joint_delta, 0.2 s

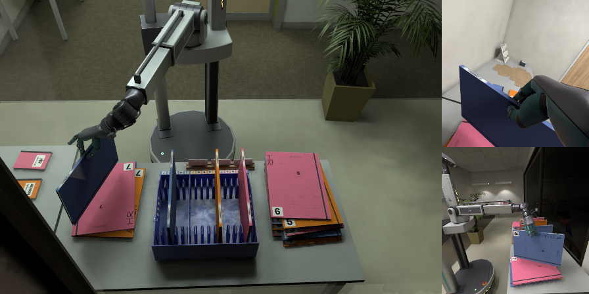R joints 27 92 258 132 70 -84, 737 -497 330, 26 -29 -92, -34 -92 19, 3, tips 19 45 119, 21 65 123, 5 62 124, -16 129 106, -32 101 99. Torso joints 713. Base. Camera 1646 -231 1359, -63 17 -76, 22 97 3

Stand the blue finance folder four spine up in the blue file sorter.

R470539498507534477497t504529480i499484497m500488495r500500500l500500500 B500500500
